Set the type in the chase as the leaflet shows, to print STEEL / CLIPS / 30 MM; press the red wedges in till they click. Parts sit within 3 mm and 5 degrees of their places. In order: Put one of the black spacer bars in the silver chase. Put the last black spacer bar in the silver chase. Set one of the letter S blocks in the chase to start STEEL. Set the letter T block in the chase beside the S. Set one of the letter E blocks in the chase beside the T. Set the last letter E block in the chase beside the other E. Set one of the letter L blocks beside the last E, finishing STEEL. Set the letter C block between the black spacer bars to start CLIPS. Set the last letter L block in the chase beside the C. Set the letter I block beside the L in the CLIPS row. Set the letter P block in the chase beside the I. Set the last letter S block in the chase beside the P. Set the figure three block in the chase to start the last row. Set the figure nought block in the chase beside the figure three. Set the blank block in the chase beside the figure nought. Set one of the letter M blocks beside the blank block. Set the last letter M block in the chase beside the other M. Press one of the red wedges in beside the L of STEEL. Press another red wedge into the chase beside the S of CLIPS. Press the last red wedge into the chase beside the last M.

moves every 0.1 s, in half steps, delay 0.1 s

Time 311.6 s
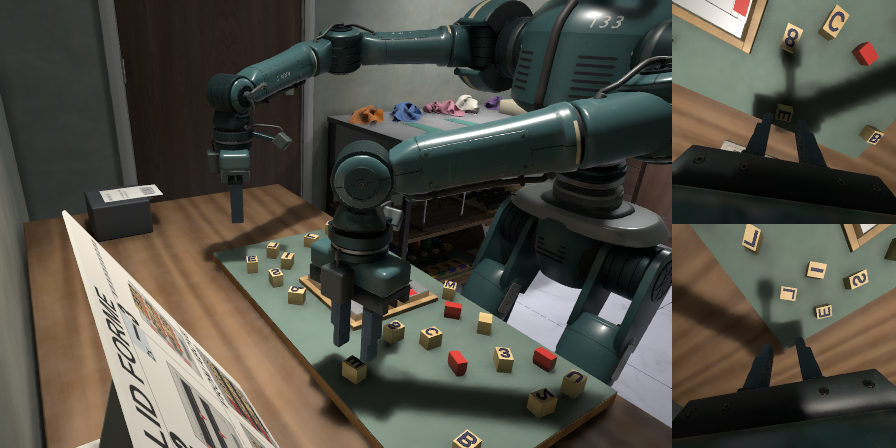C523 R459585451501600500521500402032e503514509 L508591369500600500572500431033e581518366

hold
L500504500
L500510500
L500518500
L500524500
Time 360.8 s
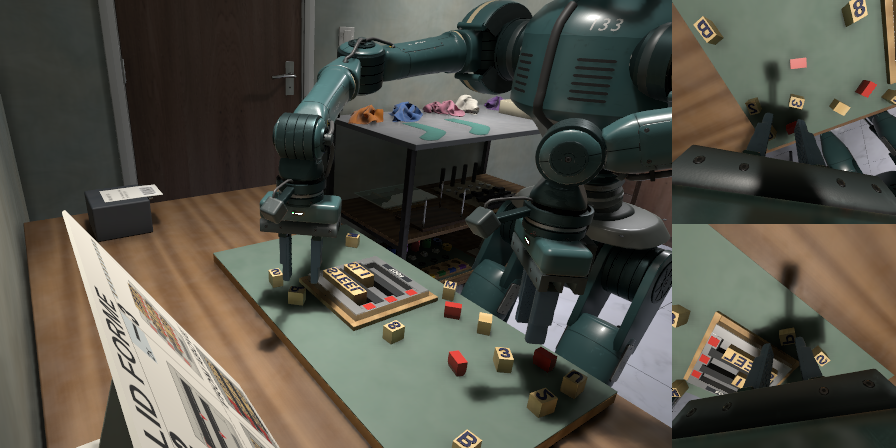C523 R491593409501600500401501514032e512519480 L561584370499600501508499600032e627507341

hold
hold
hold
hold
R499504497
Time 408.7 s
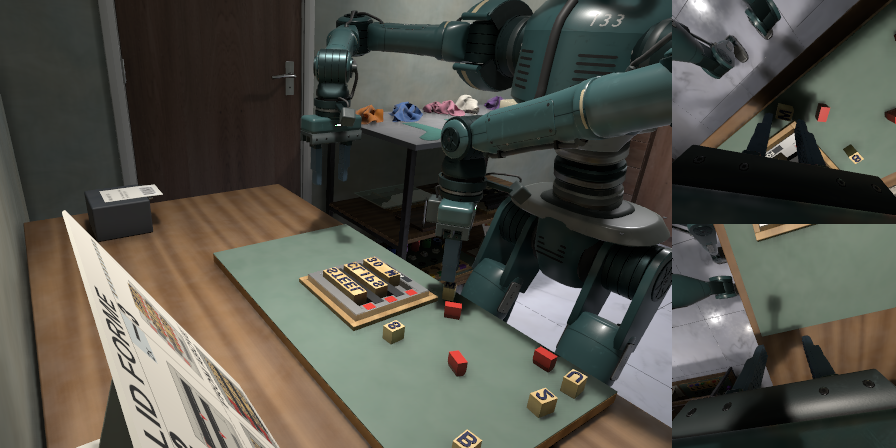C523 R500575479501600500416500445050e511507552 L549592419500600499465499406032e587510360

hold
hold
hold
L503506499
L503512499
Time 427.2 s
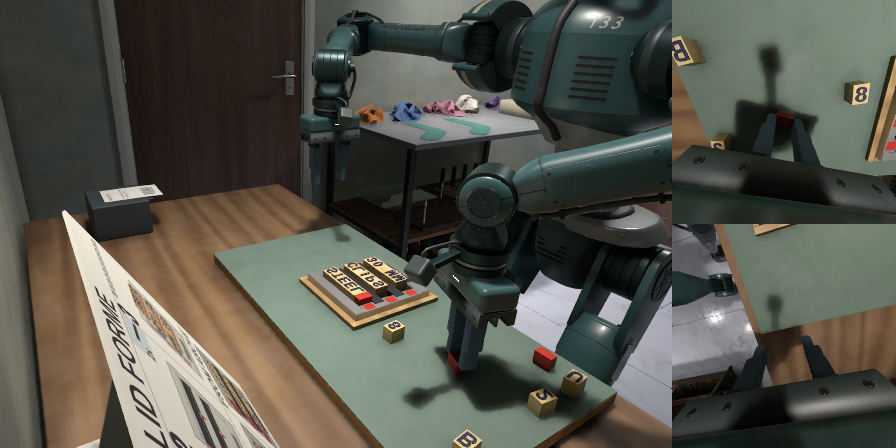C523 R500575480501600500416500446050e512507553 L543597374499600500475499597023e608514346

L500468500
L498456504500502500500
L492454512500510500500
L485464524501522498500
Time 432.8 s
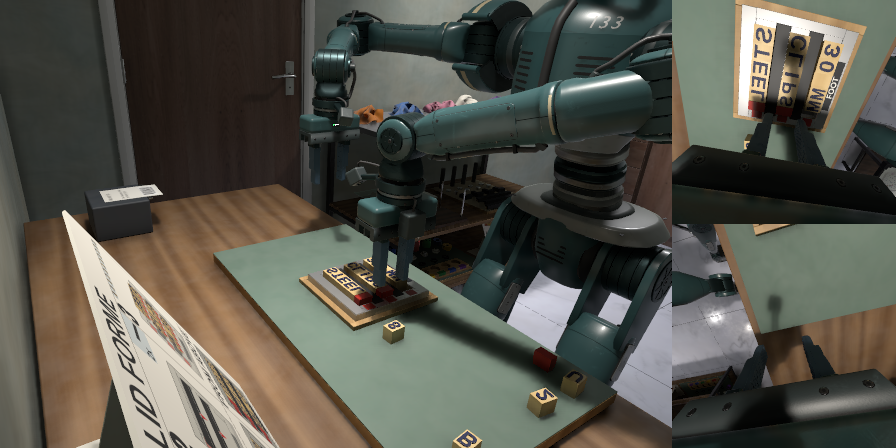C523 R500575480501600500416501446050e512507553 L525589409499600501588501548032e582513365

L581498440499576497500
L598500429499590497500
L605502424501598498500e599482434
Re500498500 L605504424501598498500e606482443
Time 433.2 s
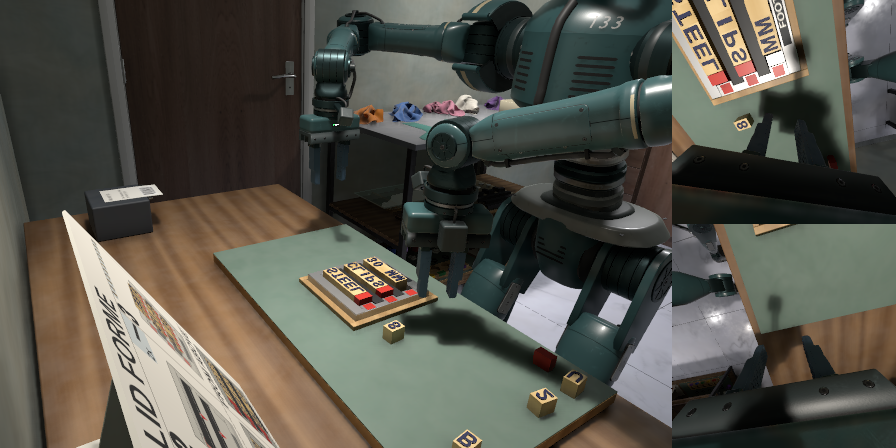C523 R500575480501600500416501446050e512507553 L542589396500600501600501495032e595511353

L605508424501598498500e611486452
L599512430499594497500
L587512437499584497500
L565510453499564497500
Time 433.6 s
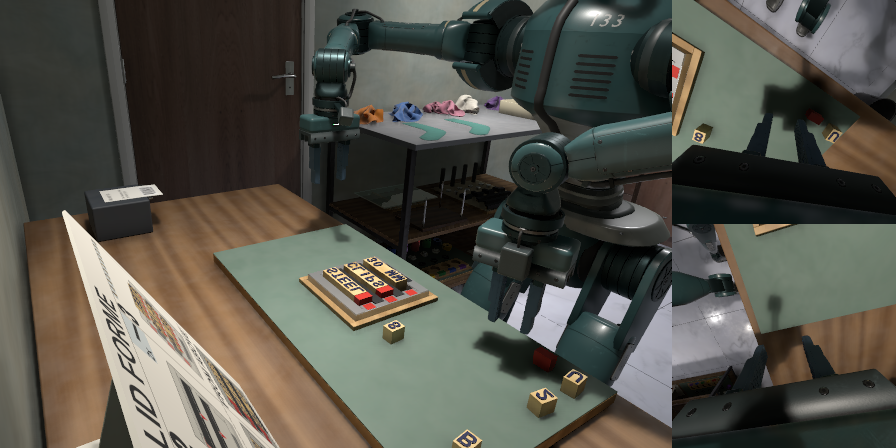C523 R500575480501600500416501446050e512506553 L562591381500600501574501433032e618508343

L540506471501538498500
L518504487500518500500
hold
L501500498
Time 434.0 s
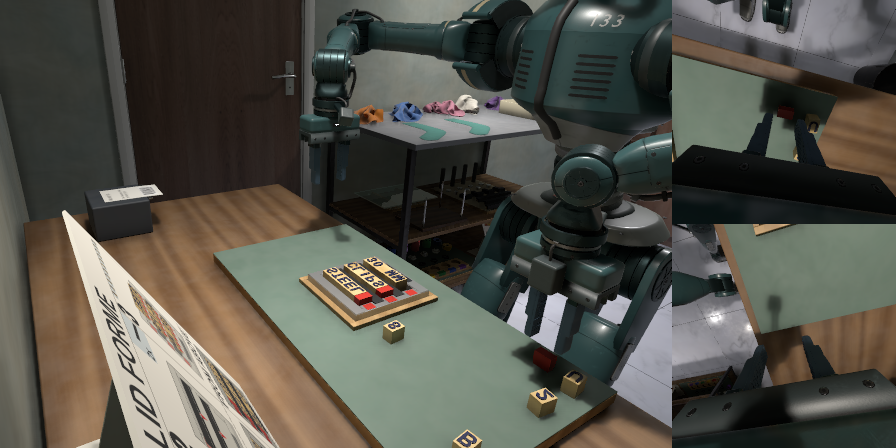C523 R500575480501600500416501446050e512506553 L570592376500600501555501417032e630508340

hold
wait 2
L500506500
L500512500
L500520500
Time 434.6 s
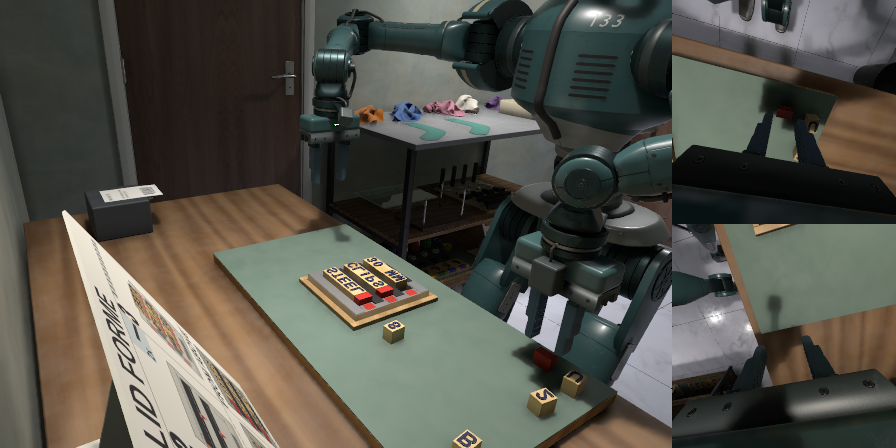C523 R500575480501600500416500446050e512506553 L570592376501600501556500417032e630508340

L500524500500498500500
L500520500
L501516498
hold
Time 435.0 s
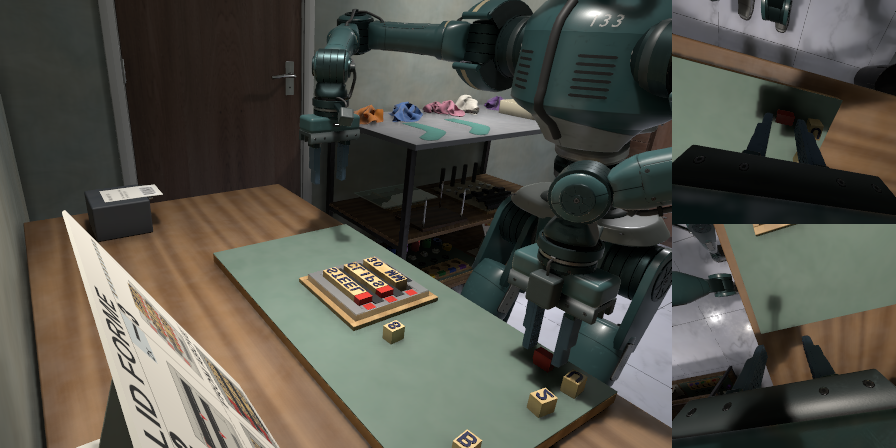C523 R500575480501600500416501446050e512506553 L570597376501600501556500417032e628510341

L500504500
hold
L500500500500500500482
L500500500
hold
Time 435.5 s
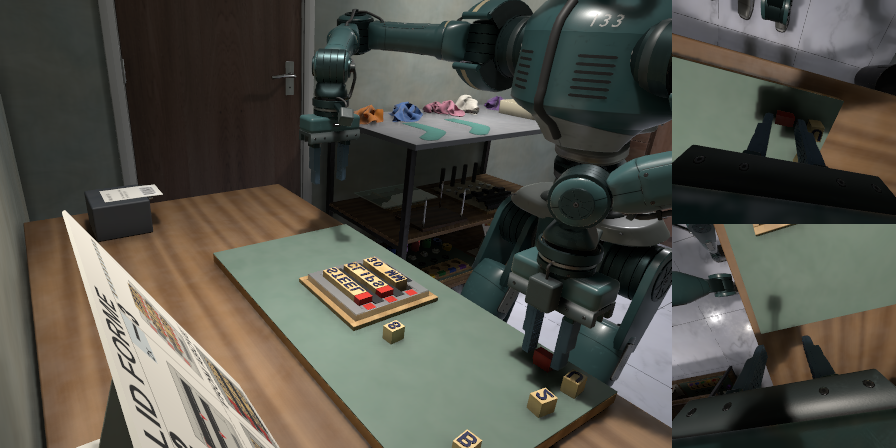C523 R500575480501600500416501446050e512506553 L570597376501600501556500417027e628510341

hold
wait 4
L500494500
L500486500
L500468500
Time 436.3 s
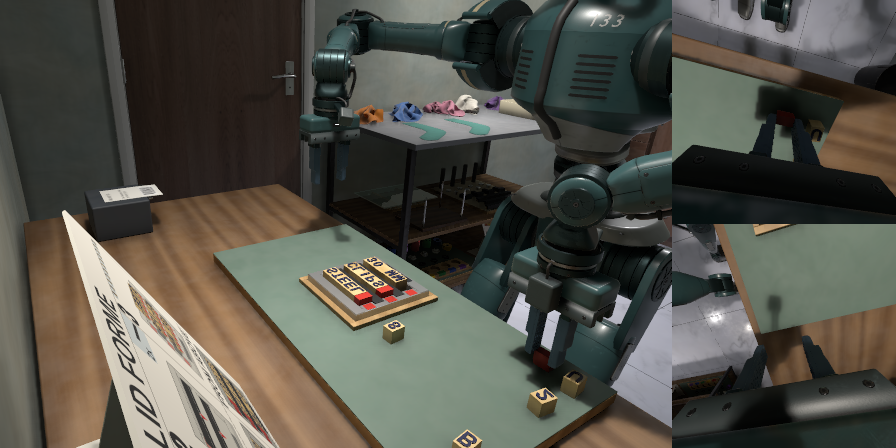C523 R500575480501600500416501446050e512506553 L570597376501600501556500417023e628510341

L499454502500498500500
L491454509500490500500
L480464521500478500500
L459480540498456499500e444488509
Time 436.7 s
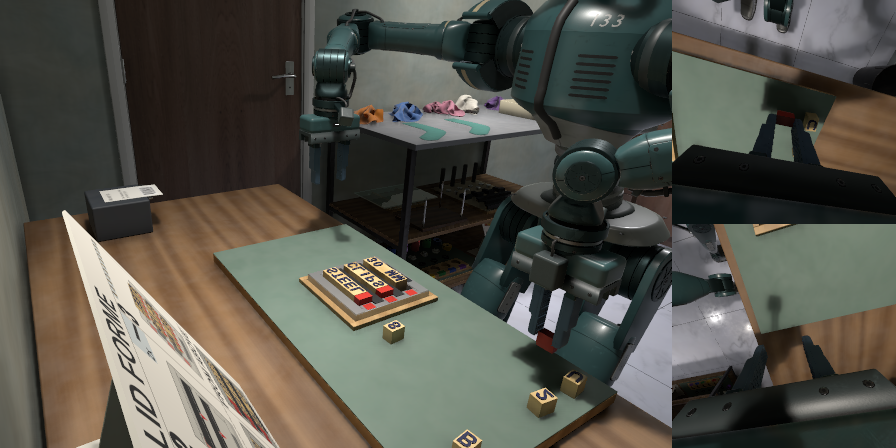C523 R500575480501600500416500446050e512506553 L569589376500600501559500419023e630507340

L444492556498436499500e414492518
L433498569500424500500
L427500575502418501500
L425500576501416503500
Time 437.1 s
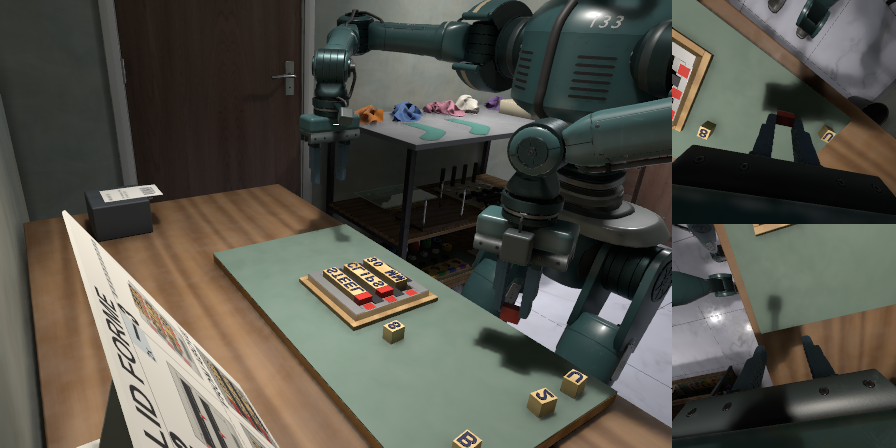C523 R500575480500600500416500446050e512506553 L559586387501600500586499449023e615506344

L425500578501414503500
L425502578499414502500e412508551
L427504575500416500500e414508557
L434504567499424502500
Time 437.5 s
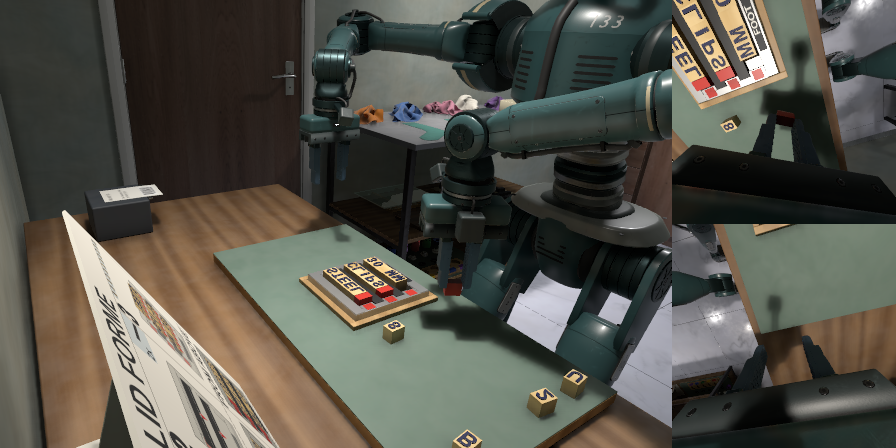C523 R500575480500600500416501446050e512506553 L544587403501600501600499507023e595509353

L444508556501434503500
R500500500 L463510537501456503500
L480510521500476500500
L492506507
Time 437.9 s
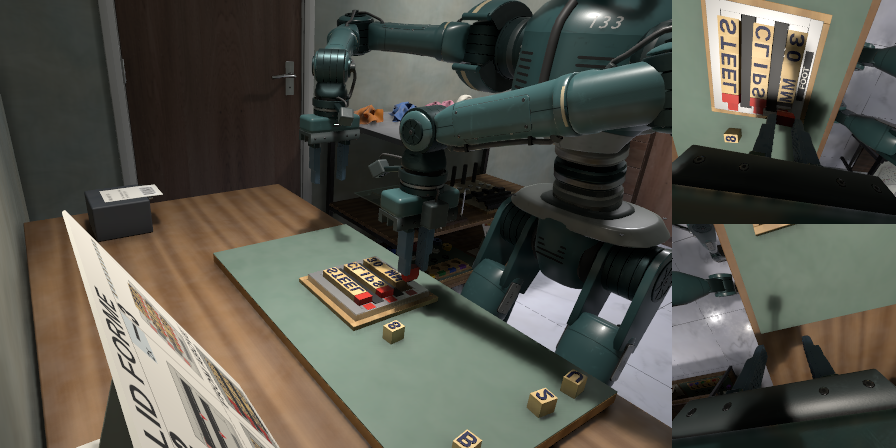C523 R500575480500600500416500446050e512506553 L532588415500600501586499551023e583511363

L499504502499498502500
hold
hold
hold
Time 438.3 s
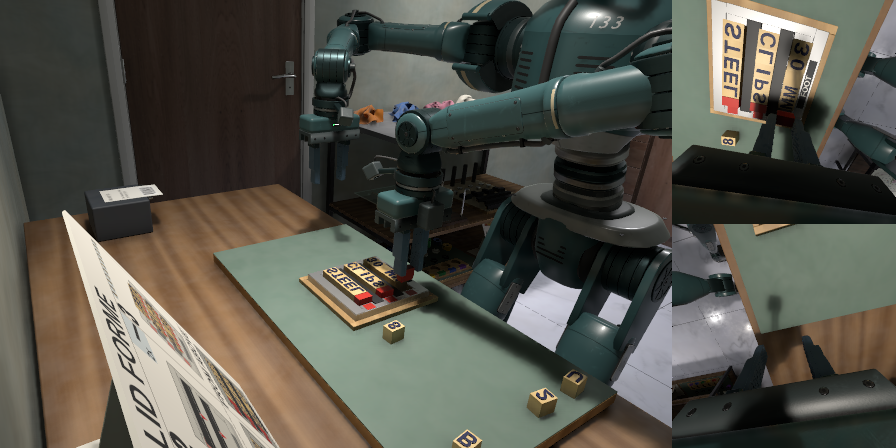C523 R500575480501600500416501446050e512506553 L531589416499600501584500554023e582512364

L500500500
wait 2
L500504500503500499500
L500508500
L500512500
L500516500
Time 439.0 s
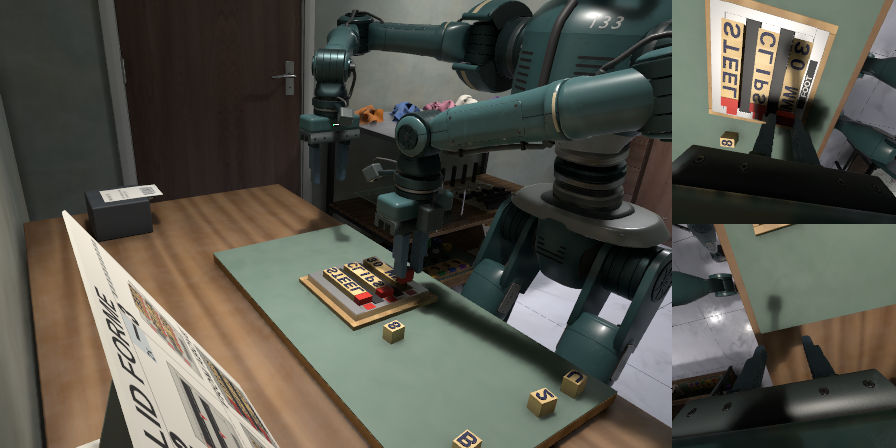C523 R500575480501600500416501446050e512506553 L531590416500600502584499554023e582513364

L500518500
L500516500
L500516500
L502516501
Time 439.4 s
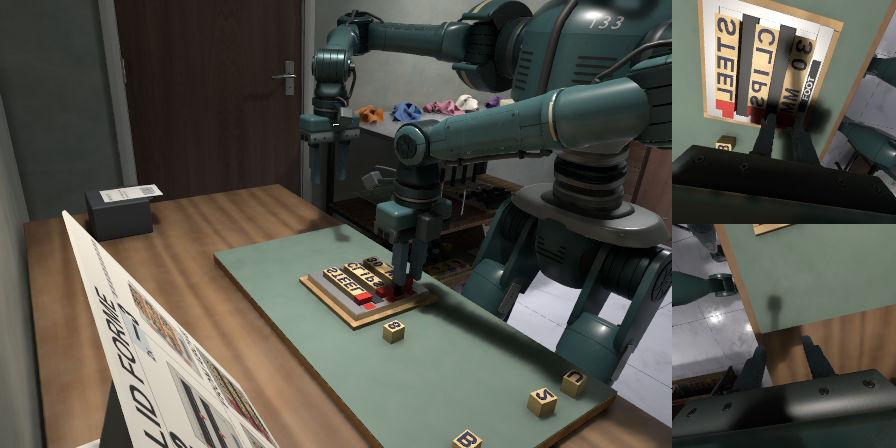C523 R500575480501600500416501446050e512506553 L531594416500600502584499554023e582514364

L502518501
L500518500
L500518500
L500524500
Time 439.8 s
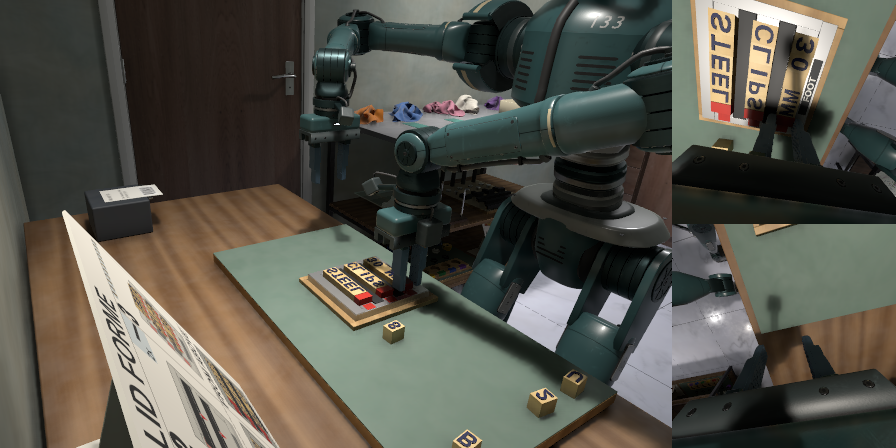C523 R500575480500600500416500446050e512506553 L531596416499600502584500554023e582516365

hold
L500522500
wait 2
L500514500
L500506500
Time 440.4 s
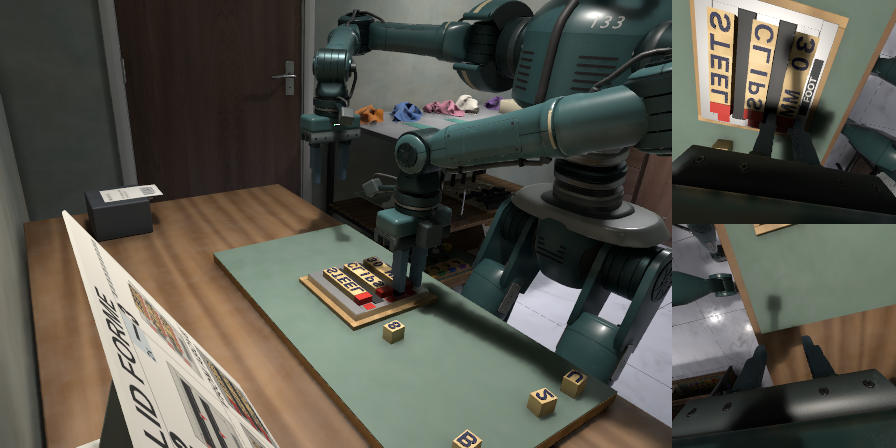C523 R500575480500600500416500446050e512506553 L531596416499600502584500554023e582516365

L500500500
L500496500
hold
hold
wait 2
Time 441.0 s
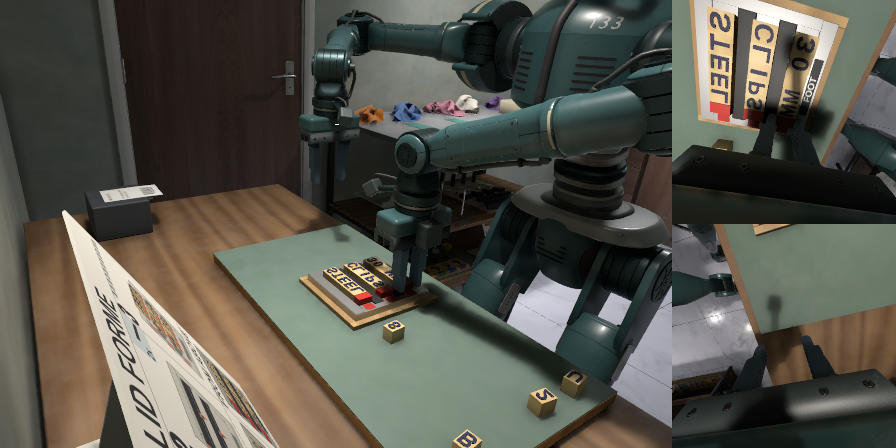C523 R499575480501600500416501446050e512506553 L531596416499600502584500554023e582516365

hold
L500496500500500500510
L500496500500500500509
hold
hold
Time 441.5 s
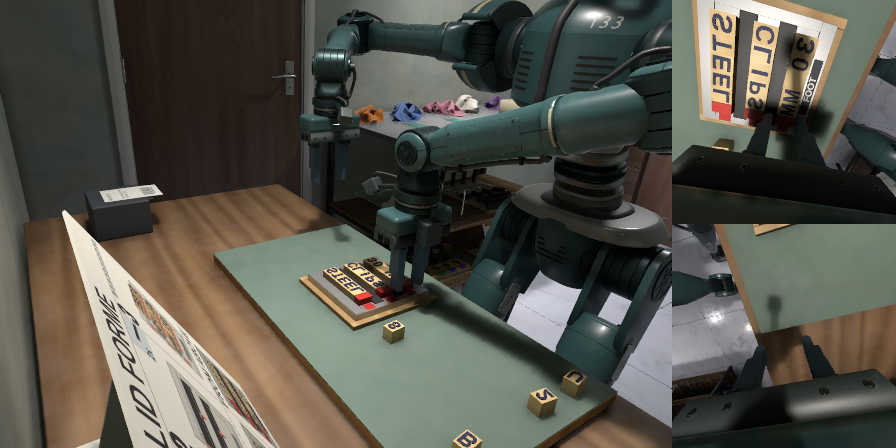C523 R500575480501600500416500446050e512506553 L531595416499600502584500554032e582516365

L500498500
L500492500
L500478500
L500460500
L500442500500500500518
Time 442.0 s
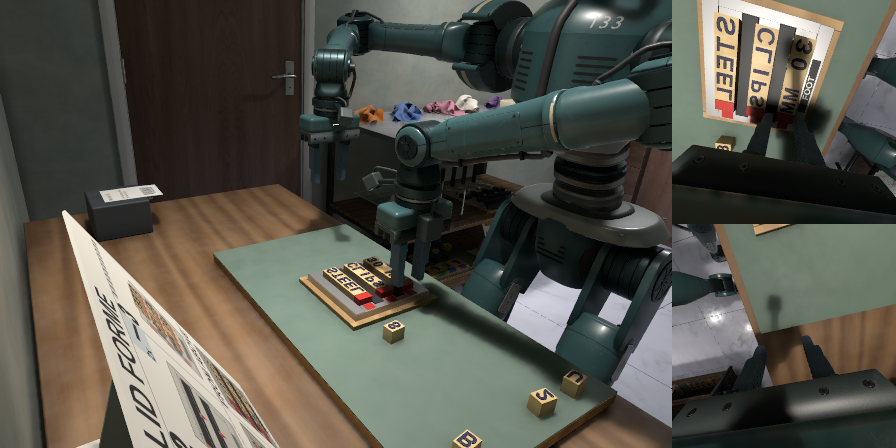C523 R500575480501600500416501446050e512506553 L531592416499600502584500554032e582515364

L501428498
L510430485
L525438465
L546458438e559466452
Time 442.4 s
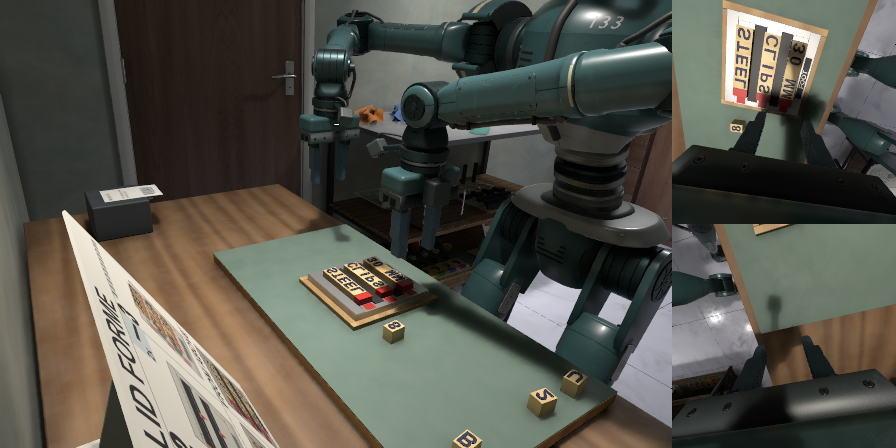C523 R499575480501600500416501446050e512506553 L533578414499600502584500554050e584508362

L564476412
L576492393499500497500
L581498387
L584500386
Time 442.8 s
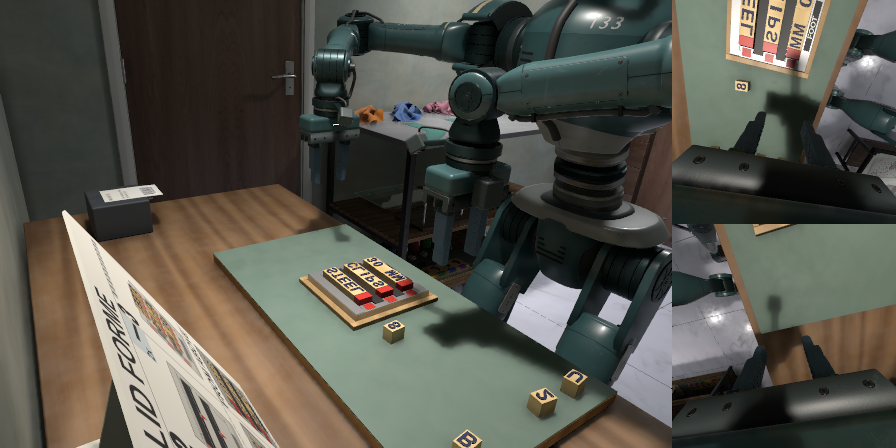C523 R500575480501600500416501446050e512507553 L546574395500600501584500554050e601503350

L584500386
L579502392e620500472
L569502405
L553500428
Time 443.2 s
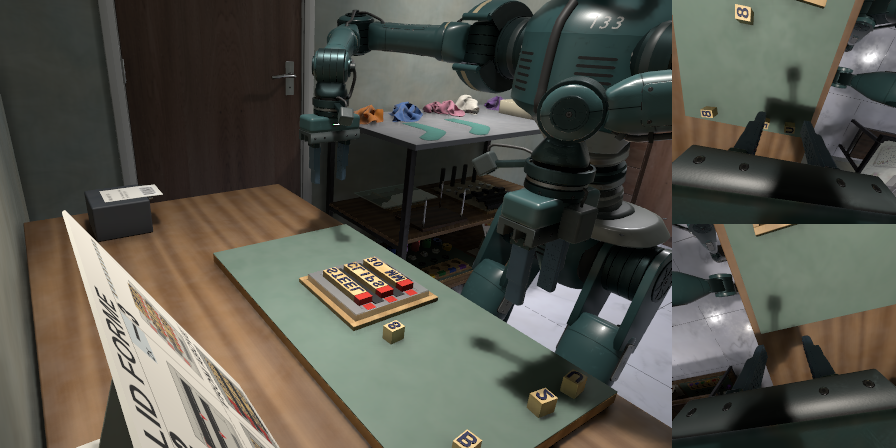C523 R500575480501600500416500446050e512507553 L563574372499600502584500554050e627504341

L532500456
L513500480
hold
hold
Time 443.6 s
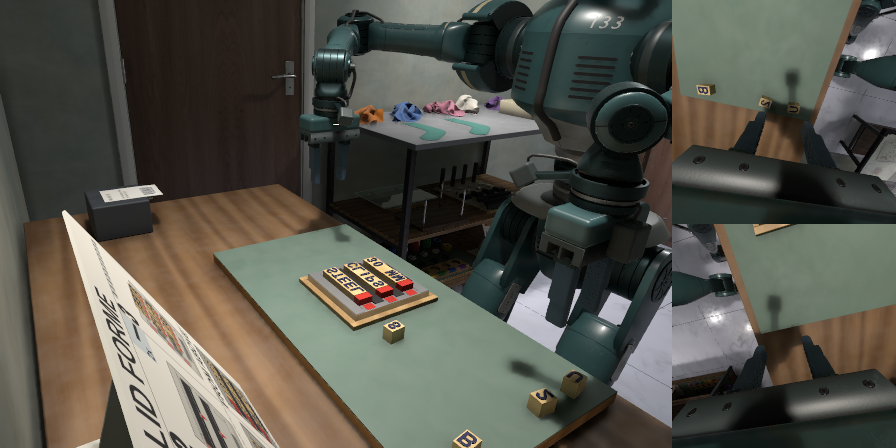C523 R500575480501600500416501446050e512506553 L569574364500600501584500554050e639504340

hold
L500500500
hold
hold
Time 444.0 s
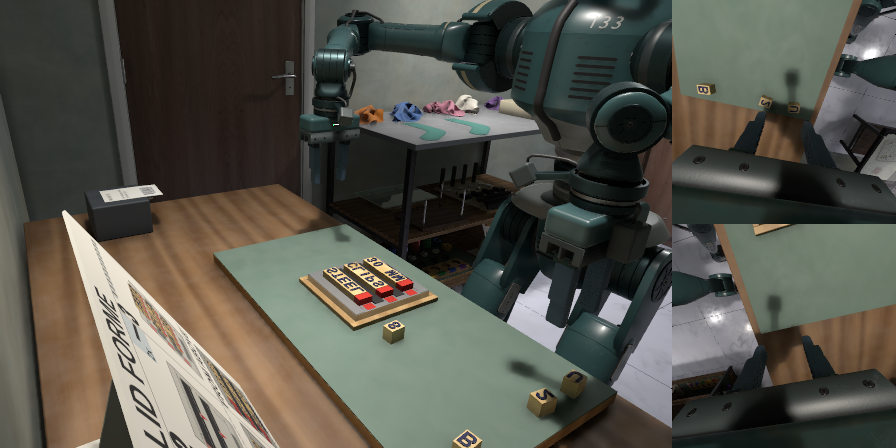C523 R500575480501600500416501446050e512506553 L569574364500600501584500554050e639504340

hold
hold
hold
hold
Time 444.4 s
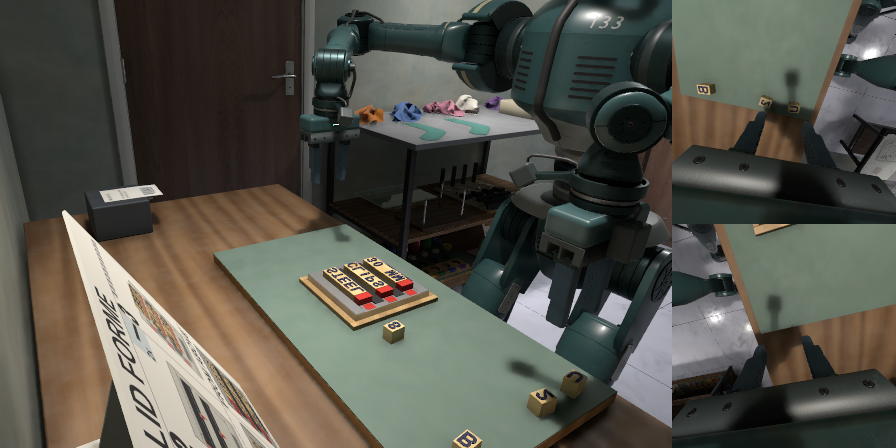C523 R500575480501600500416500446050e512506553 L569574364500600501584500554050e639504340

done
